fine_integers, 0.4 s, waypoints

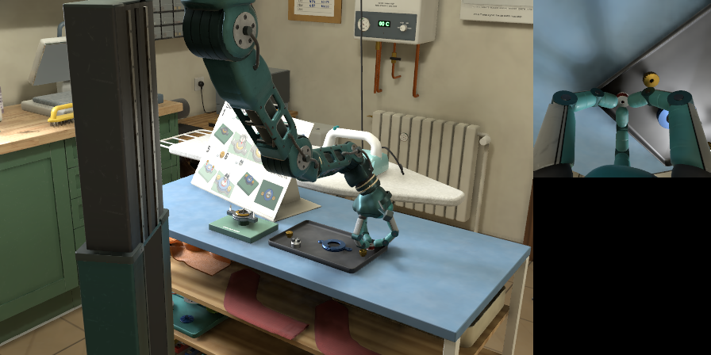R 377 389 10, 1 0 -100, -99 14 -1, 14, tips 0 -16 136, 15 9 136, -11 6 136. Base. Camera 307 -1081 691, -13 94 -32, 99 14 1
37736,38942,1048,-20623,23625,-29,1434,0,-1619,13614,1528,882,13613,-1090,629,13623,0,0,0

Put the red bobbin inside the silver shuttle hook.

37340,38908,2906,-20650,23654,-19,0,0,-1224,13335,804,568,13225,-492,330,13138,-12,0,4
